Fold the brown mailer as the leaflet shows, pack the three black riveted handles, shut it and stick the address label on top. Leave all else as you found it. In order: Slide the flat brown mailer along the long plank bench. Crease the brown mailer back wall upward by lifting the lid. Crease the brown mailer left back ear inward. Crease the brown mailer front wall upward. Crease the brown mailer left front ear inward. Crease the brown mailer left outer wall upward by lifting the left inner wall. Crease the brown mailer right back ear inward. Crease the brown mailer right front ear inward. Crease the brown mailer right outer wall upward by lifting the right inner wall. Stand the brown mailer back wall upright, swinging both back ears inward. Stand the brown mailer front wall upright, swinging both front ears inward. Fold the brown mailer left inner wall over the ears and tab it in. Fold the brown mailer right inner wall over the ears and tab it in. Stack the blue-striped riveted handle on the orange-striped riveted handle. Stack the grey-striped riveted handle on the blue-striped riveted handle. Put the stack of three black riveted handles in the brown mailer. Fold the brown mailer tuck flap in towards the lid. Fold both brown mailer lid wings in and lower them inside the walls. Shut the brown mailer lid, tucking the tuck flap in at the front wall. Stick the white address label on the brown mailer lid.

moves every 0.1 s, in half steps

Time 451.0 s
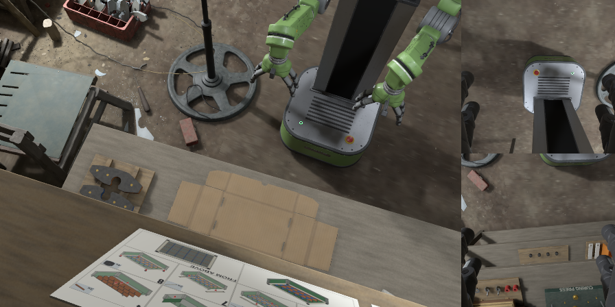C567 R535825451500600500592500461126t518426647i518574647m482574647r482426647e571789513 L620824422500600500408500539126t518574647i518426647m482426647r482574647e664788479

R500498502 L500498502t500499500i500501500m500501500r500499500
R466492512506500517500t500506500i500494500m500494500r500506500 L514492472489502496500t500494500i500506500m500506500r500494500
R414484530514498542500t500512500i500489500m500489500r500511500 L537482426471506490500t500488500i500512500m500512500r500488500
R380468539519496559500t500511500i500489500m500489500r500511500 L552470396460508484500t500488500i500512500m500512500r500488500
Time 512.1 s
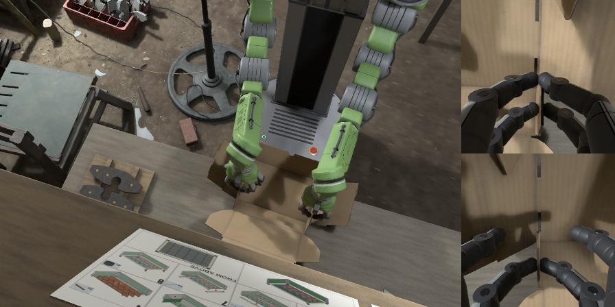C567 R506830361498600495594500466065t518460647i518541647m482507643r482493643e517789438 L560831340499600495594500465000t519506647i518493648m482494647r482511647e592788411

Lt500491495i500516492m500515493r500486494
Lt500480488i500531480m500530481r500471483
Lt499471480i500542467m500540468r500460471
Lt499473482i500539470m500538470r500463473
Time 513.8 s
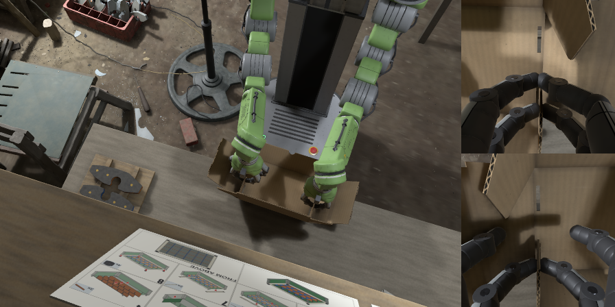C567 R510836371500600499594500466065t518460647i518541647m482507643r482493643e519795445 L563836350500600499594500465000t519505645i518495646m482497645r482509645e595793418

L501506504t500487492i500523486m500522487r500478489
Lt500494496i500513492m500513493r500488494
Lt500501499i500502498m500503498r500497499
R500504502502500500500 Lt500501499i500501499m500503499r500498499
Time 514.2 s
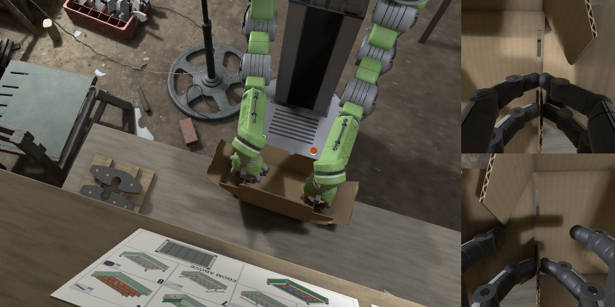C567 R510837371500600499594500466065t518460647i518541647m482507643r482493643e519796446 L563837350500600499594500465000t519507645i518495646m482496646r482511646e595793418

R500502502 Li500501499r500497499
Lt500502500i500498500m500501499r500498499
Lt500511501i500488501m500491500r500506500
Lt500519502i500478502m500480501r500513501
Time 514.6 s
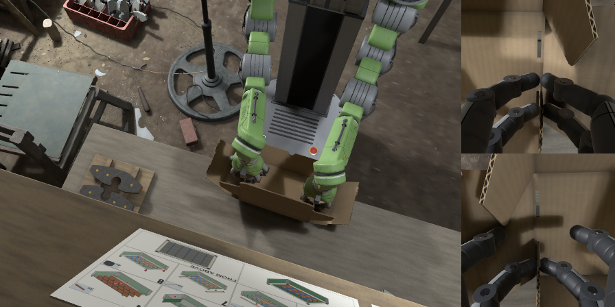C567 R510837372500600500594500466065t518460647i518541647m482507643r482493643e519796446 L563837350500600500594500465003t519511645i518492646m482494646r482512646e595793418

Lt500519501i500478501m500478501r500515501
hold
Lt500504500i500494500m500492500
hold
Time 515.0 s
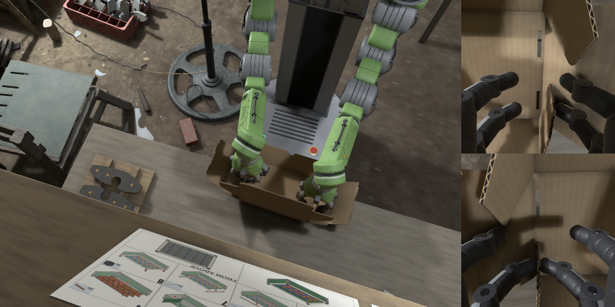C567 R510837371500600499594500466065t518460647i518541647m482507643r482493643e519796446 L563837350500600500594500465042t519529646i518471647m482474647r482526647e595793418

Lt500499500
L501478504496500501500i500501500
L503448506488500504500t500499500
L505424509483500507500
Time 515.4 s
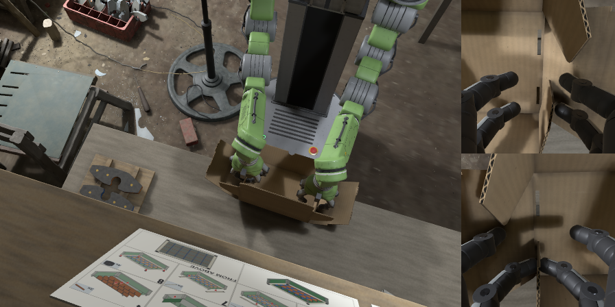C567 R510837371500600500594500466065t518460647i518541647m482507643r482493643e519795446 L563832350499600496594500465041t519529646i518472647m482473647r482527647e596792420

L508420513481498507500t500499500
L517438530475490512500t500499500i500501499
L528470552468478519500
L539490571465472525500
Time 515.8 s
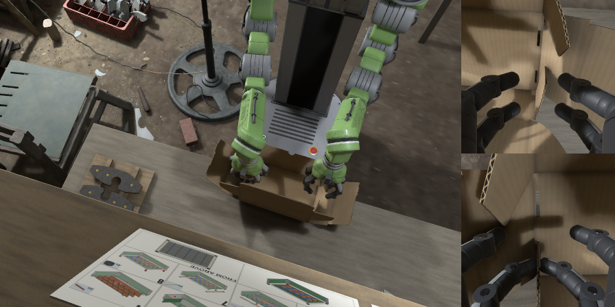C567 R510837371500600500594500466065t518460647i518541647m482507643r482493643e519795446 L566820355491597477596503472039t519527646i518473646m482473647r482527647e601795431

L542498579464468528500
L545502582462466530500
L540516577467470525500
L532528566475478520500
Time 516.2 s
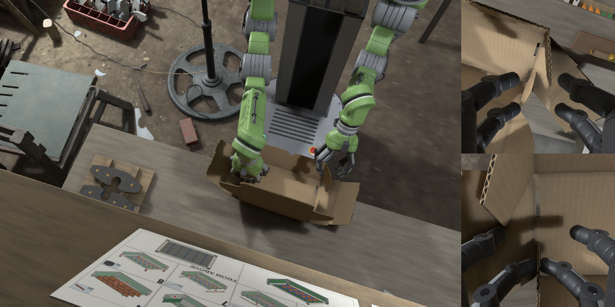C567 R510837372500600500594500466065t518460647i518541647m482507643r482493643e519795445 L575820371480584450598518492038t519527646i518473646m482473647r482527647e614812459

L520526539485486510500
L509512517
hold
Le497516490
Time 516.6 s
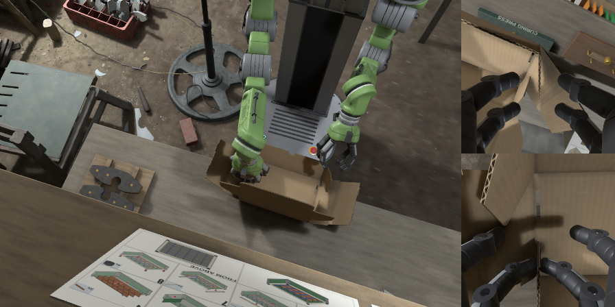C567 R510837372500600500594500466065t518460647i518541647m482507643r482493643e519795445 L577823375480580443597522496038t519527646i518473646m482473647r482527647e619816468

Le495516491
L500500502
hold
hold
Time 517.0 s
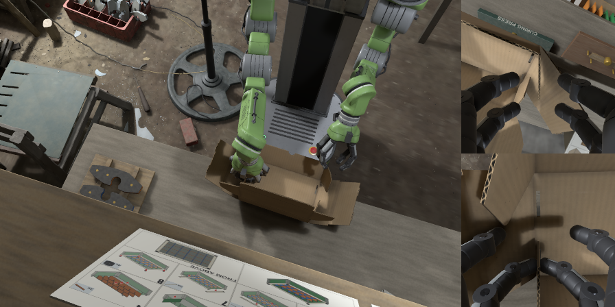C567 R510837371500600500594500466065t518460647i518541647m482507643r482493643e519796445 L577823375480580443598522496038t519527646i518473646m482473647r482527647e618818467

hold
L499514490t500496500i500504500m500505500r500495500
L495530479t500495500
L492538473m500505500r500494500
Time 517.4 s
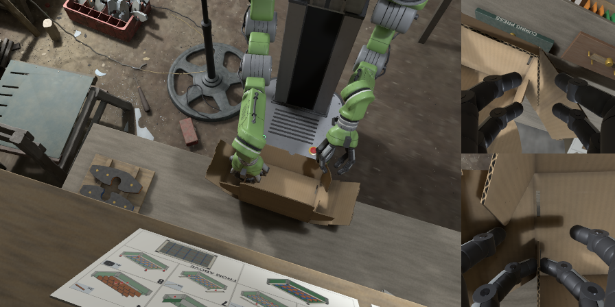C567 R510837371500600500594500466065t518460647i518541647m482507643r482493643e519796445 L577827372480580444598522496031t519523646i518476646m482477647r482523647e618819466

L490534475t500495500i500504500m500505500r500494500
L493530481t500496500i500504500m500505500r500494500
L494524485t500495500i500504500m500505500r500494500
L497516490t500496500i500504500m500505500r500494500
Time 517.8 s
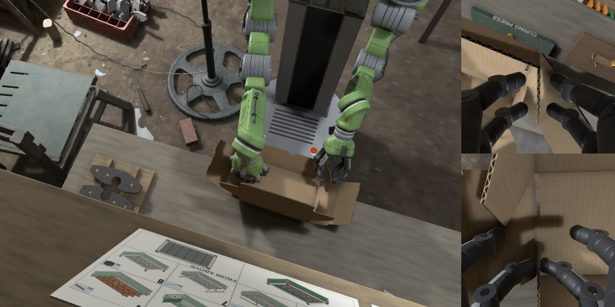C567 R510837371500600499594500466065t518460647i518541647m482507643r482493643e519796445 L575833368480580443598522496022t519518646i518480646m482482647r482517647e617821464

L497508494t500496500i500504500m500505500r500494500
Lt500496501i500504501m500505500r500494500
Lt500496501i500504501m500505500r500494500
Lt500495500i500504500m500505500r500494500
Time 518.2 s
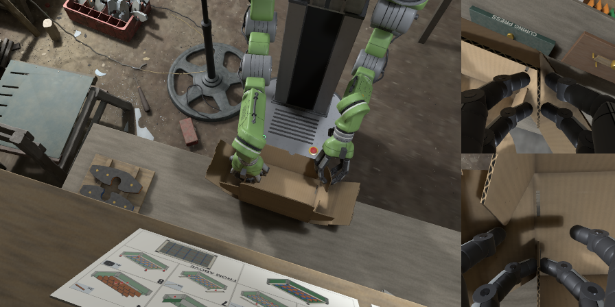C567 R510837371500600500594500466065t518460647i518541647m482507643r482493643e519796445 L575834367480580443598522496013t519513647i518484647m482487647r482510647e617821464

Lt500494500i500506500m500505500r500494500
Lt500494500i500506500m500506500r500495500
Lt500494500i500505500m500506500
Lt500495499i500506499m500501499r500499499
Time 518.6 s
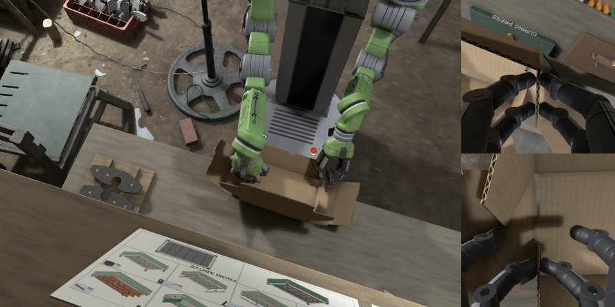C567 R510837371500600500594500466065t518460647i518541647m482507643r482493643e519796445 L575834367480580443598522496001t519507648i518490647m482491648r482507648e617821464

Lt500499499i500506500
Lt500495497i500506497m500509496r500491496
Lt500489494i500514493m500518492r500482492
Lt500483492i500521488m500525488r500475487
Lt500483491i500522488m500525487r500475486
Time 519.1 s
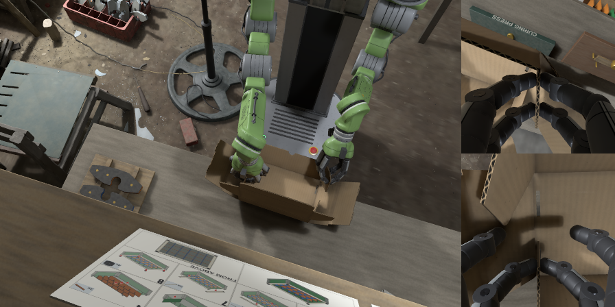C567 R510837371500600500594500466065t518460647i518541647m482507643r482493643e519796445 L575834367480580443598522496000t519506646i518492646m482492647r482506647e617821464

hold
L498498500502502500500
L493498497507508493500
L487498492513518482500
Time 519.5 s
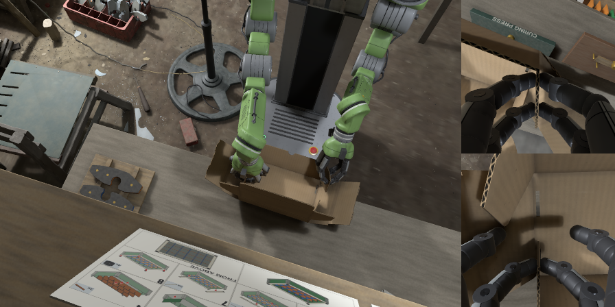C567 R510837371500600500594500466065t518460647i518541647m482507643r482493643e519796445 L575834367480581445598520494000t519506646i518492646m482492647r482506647e616821462

L480500485522530472500
L475500482530536469500
L478500485530536471500
L482500489525532478500
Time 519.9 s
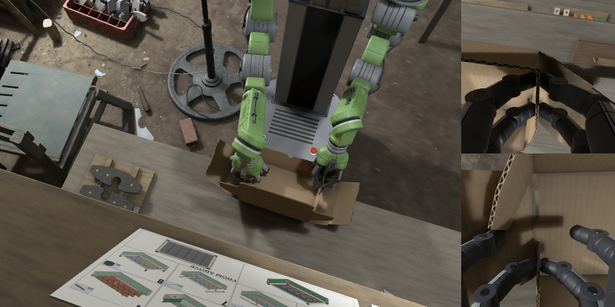C567 R510837371500600500594500466065t518459647i518541647m482507643r482493643e519796445 L570835364488593466596503473000t519506646i518492646m482492647r482506647e608812447

L491500495514518488500
hold
hold
L500498502
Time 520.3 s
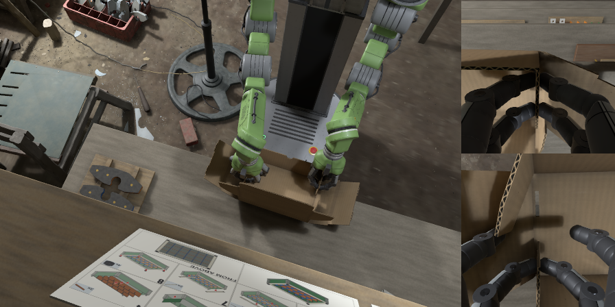C567 R510837371500600499594500466065t518459647i518541647m482507643r482493643e519796445 L569835364490596472594499466000t519505646i518492646m482493647r482506647e606809443

Rt500510500i500490500
Rt500520501i500488501
Rt500520500i500488501
Rt500520499i500489501
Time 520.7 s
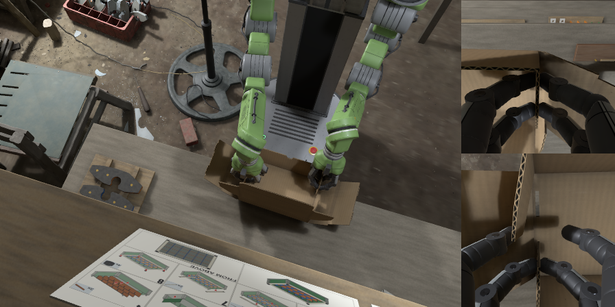C567 R510837371500600500594500466039t518476648i518531647m482507643r482493643e519796445 L569835363490596472594499466000t519506646i518492646m482493647r482506647e606809443

Rt500510499i500488500
Rt500504499i500488499
hold
hold
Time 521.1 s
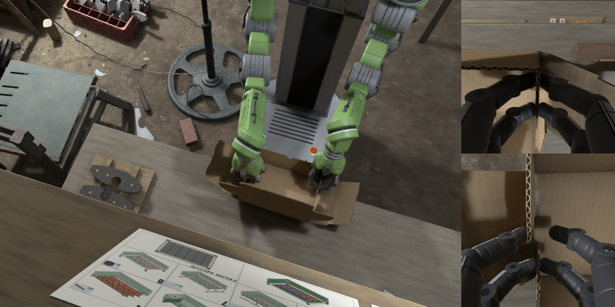C567 R510837371500600500594500466018t518484646i518518647m482507643r482493643e519796445 L569835363490596472594499466000t519506646i518492646m482493647r482506647e606809443

hold
hold
L497502496512500496500
L494506489521500493500
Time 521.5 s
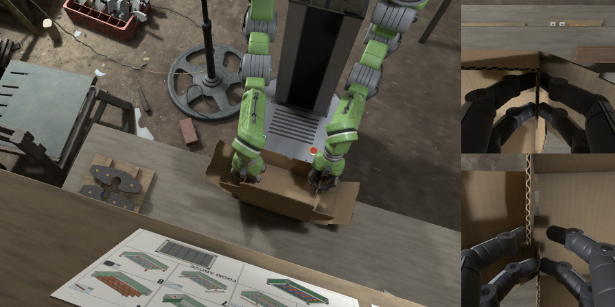C567 R510837372500600500594500466017t518484646i518517647m482507643r482493643e519796445 L569836363492597477594500466000t519506646i518492646m482493647r482506647e606808441

L494506485527500490500
L494506487527500490500
L497504490523500492500
L497502494516500496500
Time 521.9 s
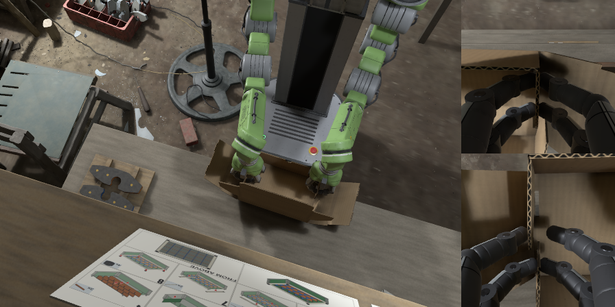C567 R510837371500600499594500466017t518484646i518517647m482507643r482493643e519796445 L568837360498600494594500466000t519506646i518492646m482493647r482506647e601799431

L498500498508500497500
hold
Lt500484492i500522487m500524488
hold
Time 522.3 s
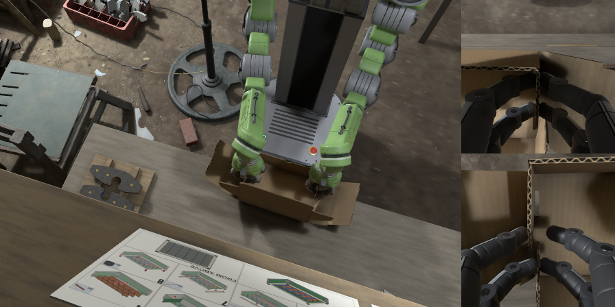C567 R510837371500600500594500466017t518484646i518517647m482507643r482493643e519796445 L568837360499600496594499465000t519506646i518492646m482493647r482506647e600798429

Rt500510500i500491500
Rt500520493i500484493
Rt500524490i500484493
Rt501526485i500487494
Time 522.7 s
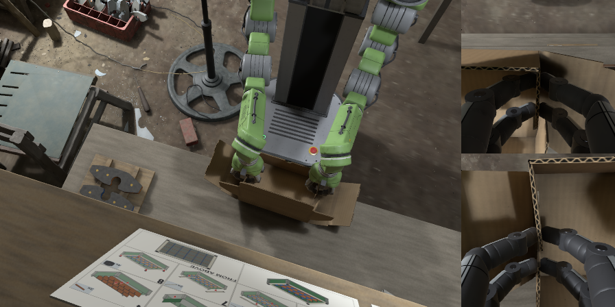C567 R510837371500600500594500466000t518497644i518510645m482507643r482493643e519796445 L568837360499600496594499465000t519506646i518493646m482493647r482506647e600798429

Rt501525483i500484492
Rt501525482i500483492
R500500502t501525480i500481491m500488494 L500500502
hold
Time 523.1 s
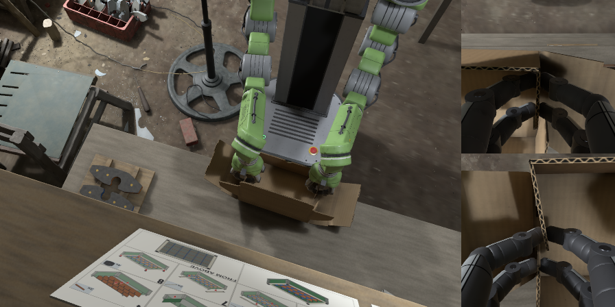C567 R510837372500600499594500466000t519501642i518514646m482507643r482493643e519796446 L568837360499600496594499465000t519506646i518493646m482493647r482506647e600798429

hold
hold
R500502502 Lt500492496i500512494m500512494r500487494
R500504502 Lt500499500i500501500m500501500r500499500
L500498502t500501500i500499500m500499500r500501500
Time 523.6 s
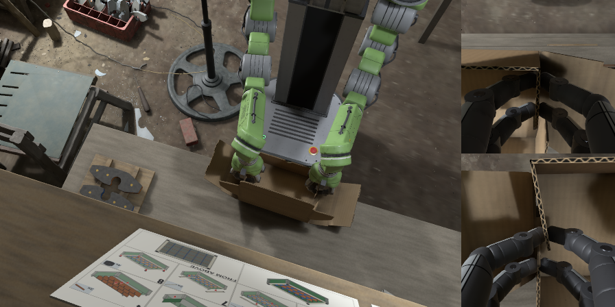C567 R510837372500600499594500466000t519502641i518515646m482507643r482493643e519796446 L568837360499600496594499465000t519506647i518492646m482492647r482506647e600798429

R502506500 L500488502498500500500t500502500i500499500m500499500r500502500
L500458502488500504500t500502499i500498499m500498499r500502499
R500508502 L504424501477500510500t500502499i500498499m500498499r500502499
L521404491470500513500t500508499i500492500m500492500r500509499
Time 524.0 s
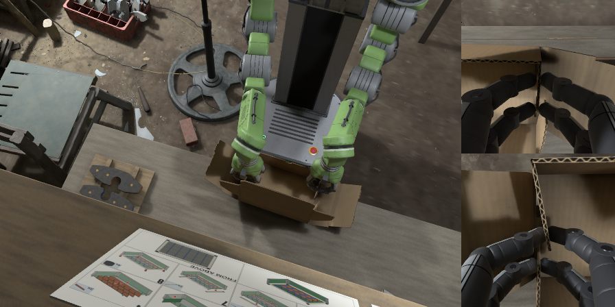C567 R510837371500600499594500466000t519503641i518516645m482507643r482493643e519796445 L568829360496599488594500465004t519510647i518490646m482490646r482509647e602797432

L543404477468500515500t500514500i500486501m500488500r500514500
L569428459477502520500t500517500i500482501m500484500r500518500
L591456446492504527500t500517500i500481500m500482500r500519500
L606482436505506534500t500517500i500481500m500481500r500519500
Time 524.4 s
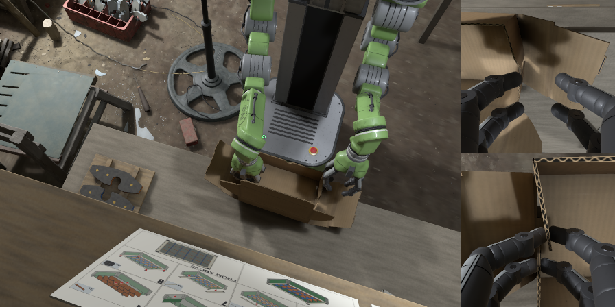C567 R510837371500600499594499466000t519503640i518516646m482507643r482493643e519796445 L581814352481594473593508464038t519527646i518473647m482474647r482526647e609796432

R502506502 L610500435514508536500t500513500m500485500r500514500
L611508435516510536500m500491500
L604508440515508534500i500497500
L565504464510504523500
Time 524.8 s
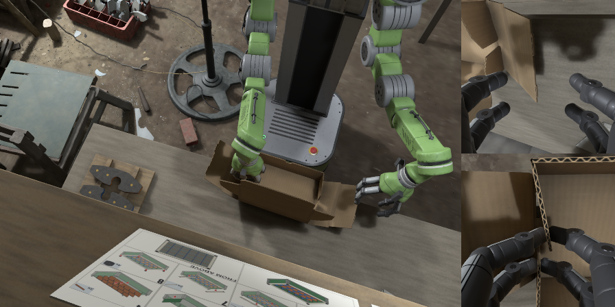C567 R510837371500600499594499466000t519503640i518516646m482507643r482493643e519796445 L602814338456588485585536461063t519540646i518460647m482461647r482539647e624789419

L525500488
L498498502498500500500
hold
hold
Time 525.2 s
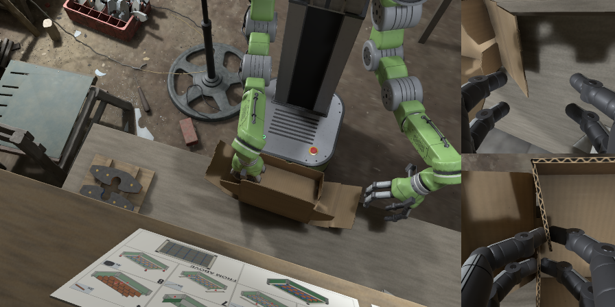C567 R510837371500600499594499466000t519504640i518516646m482507643r482493643e519796445 L606814337452587486583540460064t519540646i518460647m482460647r482539647e626788417

hold
L505534495508500497500
L511568490515502494500
L514584488519502493500
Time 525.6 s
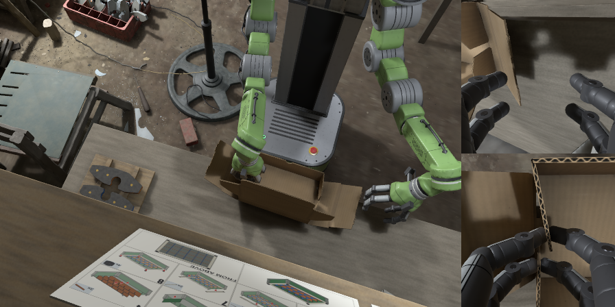C567 R510837371500600499594499466000t519504640i518516646m482507643r482493643e519796445 L607821336454588491583540462064t519540646i518460647m482460647r482539647e626789414

L512578488519502493500
L503568493517502493500
L490548500516502496500
L471510508510500500500
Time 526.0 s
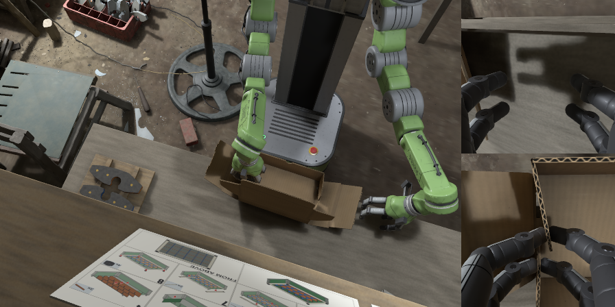C567 R510837371500600499594500466000t519504640i518516646m482507643r482493643e519796446 L608836334457590504584542466064t519540646i518460647m482460647r482539647e626790408

L452474517505498505500
L441458525503500508500
L437460528503500508500
L435464526
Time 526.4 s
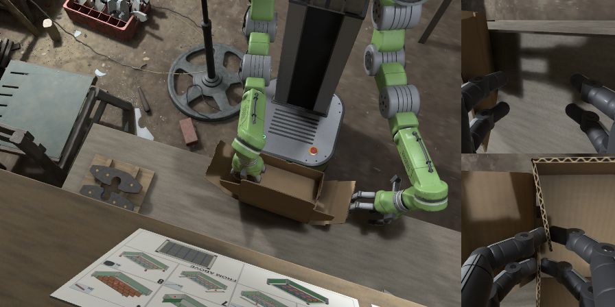C567 R510837371500600499594499466000t519504640i518516646m482507643r482493643e519796445 L597829338453588507583546468063t519540646i518460647m482460647r482539647e622787410

R498508502 L435468526
R498510502 L435474526501502504500
R499512504 L437480526503500506500
L439490523505500509500
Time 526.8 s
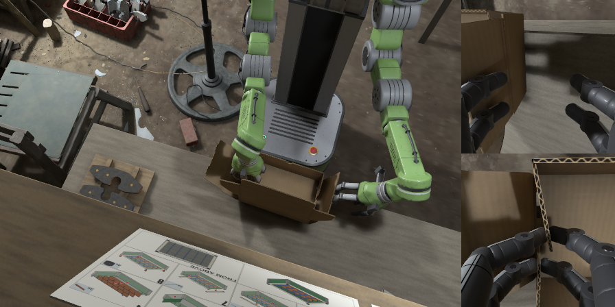C567 R510838371500600499594499466000t519504640i518517646m482507643r482493643e519797445 L584824344451587507582549468063t519540646i518460647m482460647r482539647e617785415

L443500523506500515500
L446508520508500523500
L450512520510500527500
L452516519510500527500
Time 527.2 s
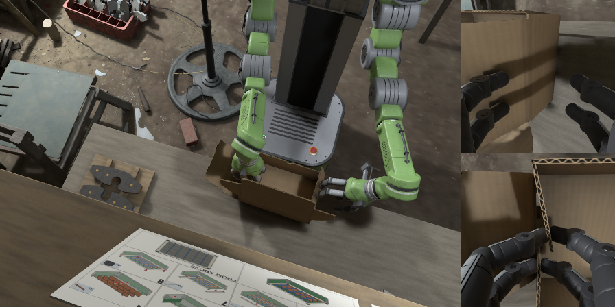C567 R510838371500600499594499466000t519504640i518517646m482507643r482493643e519797445 L572825348439579512574561471060t519540646i518463646m482460647r482539647e615788416

L454520519507500519500i500496500
R498508502 L456516519501500504500i500493500
R498506502 L460510516497500490500i500492501
L473504510i500493501
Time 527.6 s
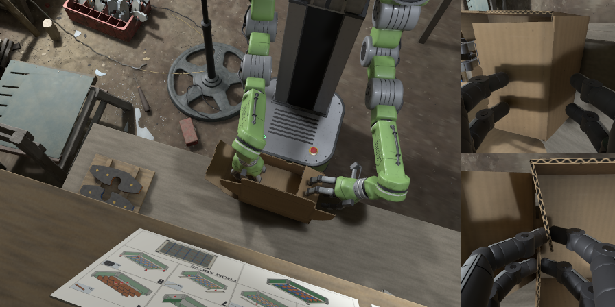C567 R510838371500600499594499466000t519504640i518517646m482507643r482493643e519796445 L564828351435575514570566473063t519540646i518461646m482460647r482539647e613791419

R498504502 Li500495501
hold
hold
L494504503494500485500t500497500i500501500m500503500r500497500
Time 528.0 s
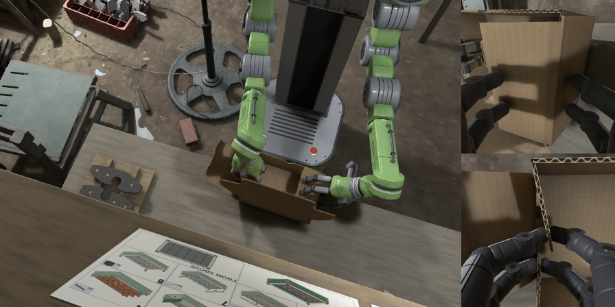C567 R510838371500600499594499466000t519504640i518517646m482507643r482493643e519796445 L562828352436576514571565472067t519540646i518457647m482460647r482539647e612791419

L489510506487500470500t500495500i500504500m500505500r500495500
L487512506484500462500
L491512505484500462500t500495500i500505500m500505500r500495500
L493512505486500462500t500495500i500505500m500505500r500495500
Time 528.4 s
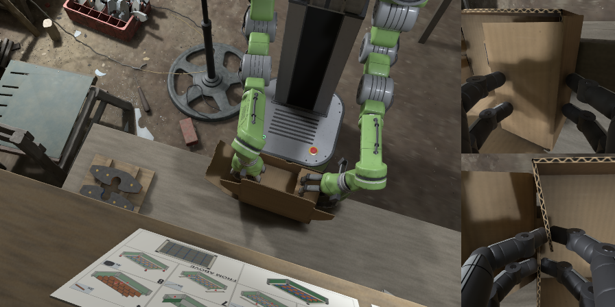C567 R510838371500600499594499466000t519504640i518517646m482507643r482493643e519796445 L561831352456590506584543467060t519535646i518459647m482465647r482535647e607792422

L494514503486500462500t500495500i500505500m500505500r500495500
R500506502 L494516503486500464500t500501500i500505500m500505500r500495500
L494516503484500464500t500502500i500505500m500505500r500495500
L496516503487500466500t500499500i500501500m500501500r500499500
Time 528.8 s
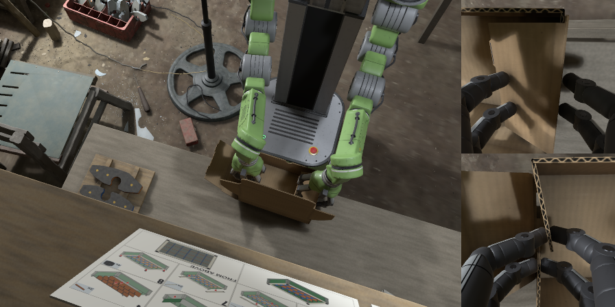C567 R510838371500600499594499466000t519504640i518517646m482507643r482493643e519796445 L561834352481598496592516464054t519533647i518463647m482469647r482530647e601792424

L498516502487500468500t500492499i500508499m500508498r500491498
L498516502490500475500m500508498
L500516502493500483500
L502516502496500486500i500505499m500506499r500493498
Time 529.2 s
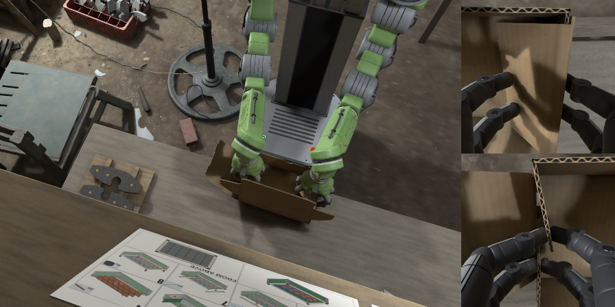C567 R510838371500600499594499466000t519504640i518517646m482507643r482493643e519796445 L561837352499599489593497464043t519527646i518468646m482473646r482527646e596794425

L502516502496500486500t500497499i500505499m500506499r500492498
L502516502496500486500t500496499i500505499m500507499r500492498
L502514500496500486500t500492499i500510499m500511498r500487498
L502512500496500488500t500492498i500510498m500511497r500486497
